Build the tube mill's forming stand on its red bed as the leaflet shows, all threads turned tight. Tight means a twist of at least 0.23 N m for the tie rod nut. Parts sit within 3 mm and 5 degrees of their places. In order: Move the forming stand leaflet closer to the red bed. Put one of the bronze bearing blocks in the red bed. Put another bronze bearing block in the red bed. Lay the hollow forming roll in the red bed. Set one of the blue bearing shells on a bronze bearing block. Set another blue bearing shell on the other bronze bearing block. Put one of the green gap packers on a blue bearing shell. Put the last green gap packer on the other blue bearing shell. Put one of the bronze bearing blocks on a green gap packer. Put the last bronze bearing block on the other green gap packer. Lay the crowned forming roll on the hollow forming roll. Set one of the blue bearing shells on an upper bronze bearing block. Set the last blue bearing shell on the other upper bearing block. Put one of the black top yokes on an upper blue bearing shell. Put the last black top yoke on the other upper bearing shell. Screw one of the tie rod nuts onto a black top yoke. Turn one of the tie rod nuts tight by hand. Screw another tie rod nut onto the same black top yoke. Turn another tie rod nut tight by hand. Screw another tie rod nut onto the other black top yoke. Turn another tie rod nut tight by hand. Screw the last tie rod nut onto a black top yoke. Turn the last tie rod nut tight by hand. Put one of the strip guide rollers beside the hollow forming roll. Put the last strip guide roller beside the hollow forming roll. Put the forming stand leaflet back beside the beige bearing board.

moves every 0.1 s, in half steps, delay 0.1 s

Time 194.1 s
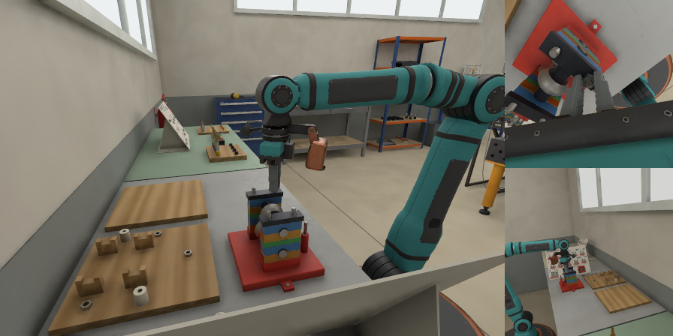C519 R513570403500600500532500595016

R502498499500594500500
R503498501500622500500
R501498502498630501500
R500498500499634501500
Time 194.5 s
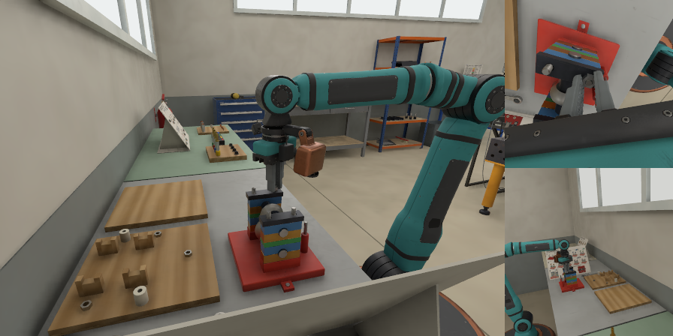C519 R513570403500600500578500562016

R500498500499634502500
R500498500499634502500
R500498500500634502500
R500498500500634502500
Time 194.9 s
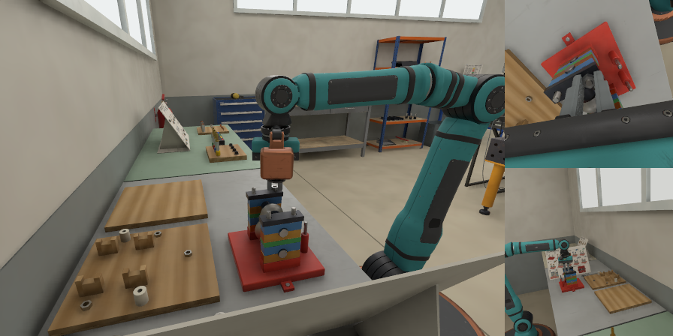C519 R513570403500600500599500485016

R500498500501634502500
R500498500501634502500
R500498500501634502500
R500498500500634503500
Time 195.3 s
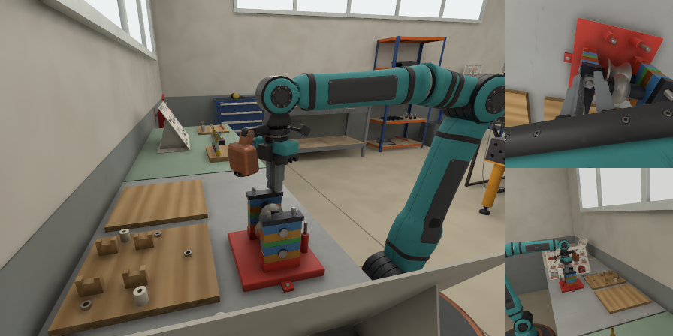C519 R513570403501600500555500417016

R500498500501634503500
R500498500501634502500
R500498500500634500500
R500498500500634502500
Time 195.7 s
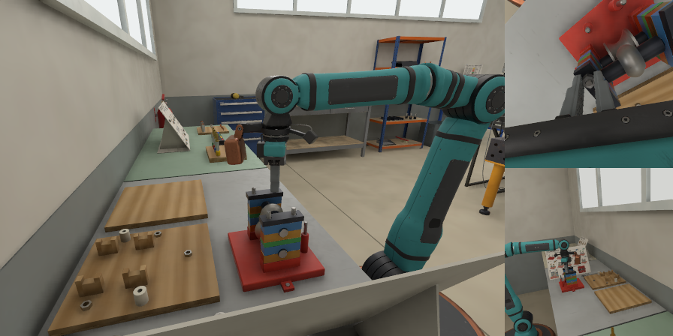C519 R513570403500600500476500403016

R500498500501634502500
R498498501501634502500
R499498501500634500500
R499498502500634500500
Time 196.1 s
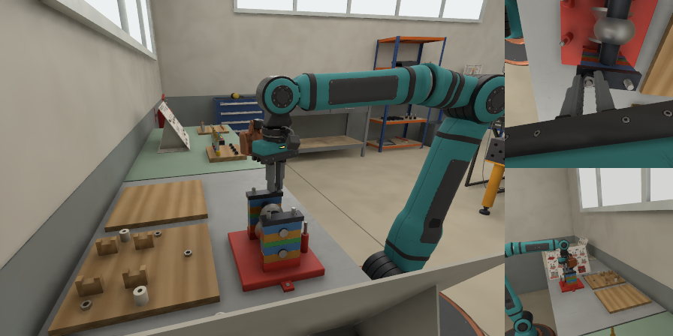C519 R513570403500600500412500453016

R499498502500634500500
R500498502500634500500
R500498502500634500500
R500498502500630500500
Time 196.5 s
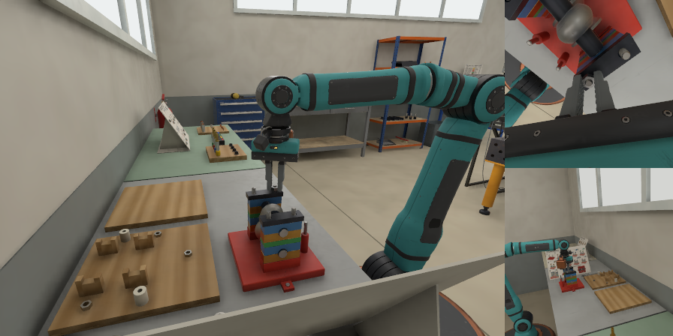C519 R513570403500600500406500533016

R501498502500592500500
R501498502500548500500
hold
hold
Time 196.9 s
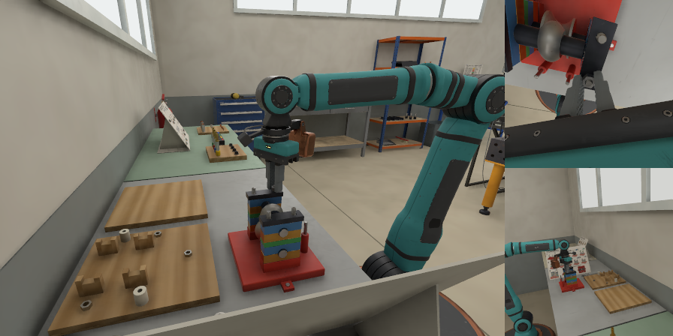C519 R513570403500600500434500575016

hold
R502498501500500500510
R502498501500500500509
hold
hold
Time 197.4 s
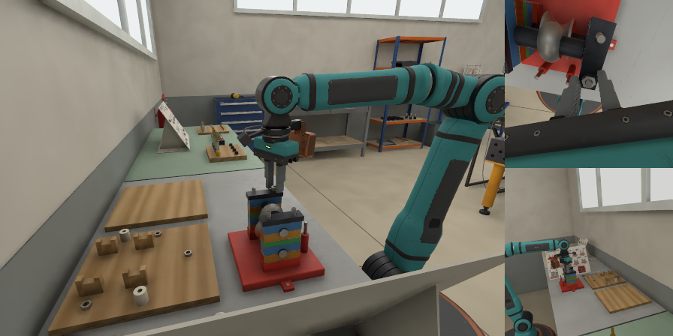C519 R513570403500600500435500576025

R502498501500494500500
R502498501500458500500
R503498500500412500500
R503498500500380500500
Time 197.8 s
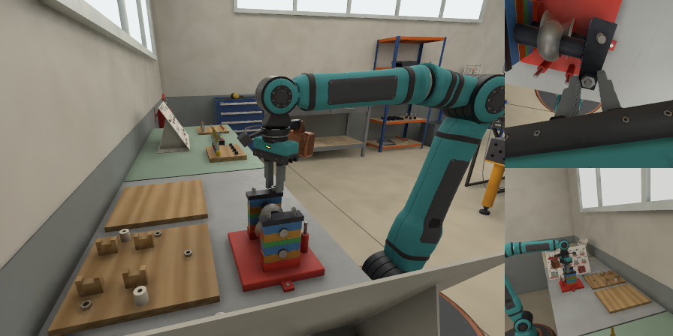C519 R513570403500600500429500571025

R503498500501368502500
R502498499501366502500
R502498500500366500500
R502498500500366500500
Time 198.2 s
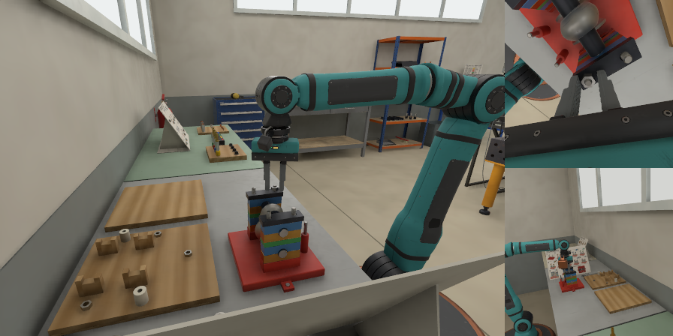C519 R513570403500600500400500502025

R502498500500366500500
R502498501499366502500
R502498501500366500500
R501498501500366500500
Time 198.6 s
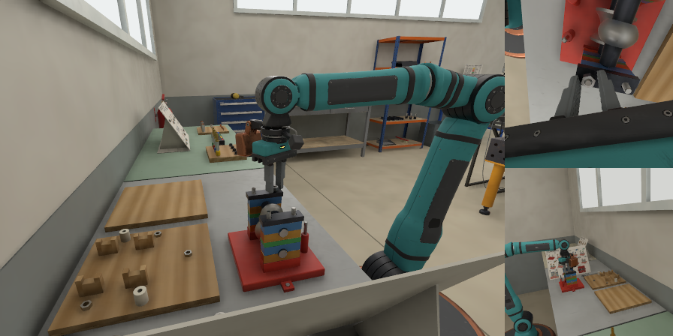C519 R513570403500600500431500427025

R503498501500366500500
R503498501498366501500
R502498502500366500500
R502498500500366500500
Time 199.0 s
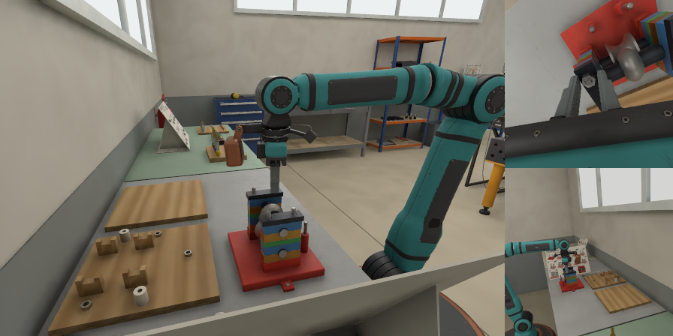C519 R513570403500600500508500400025

R502498501500366500500
R502496501500366500500
R502496501500366500500
R501498502500366500500
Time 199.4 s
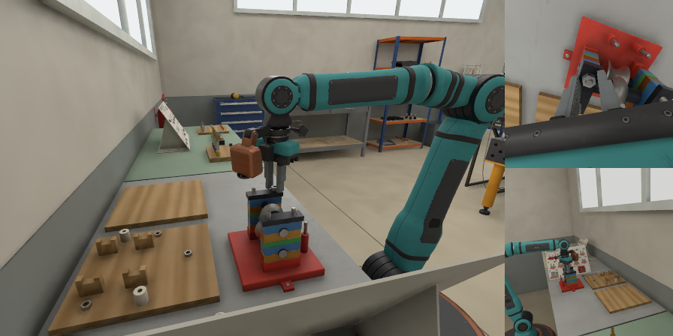C519 R513570403500600501579500438025

R502498499499366498500
R502498500500366498500
R502498500500366500500
R502498500500366500500
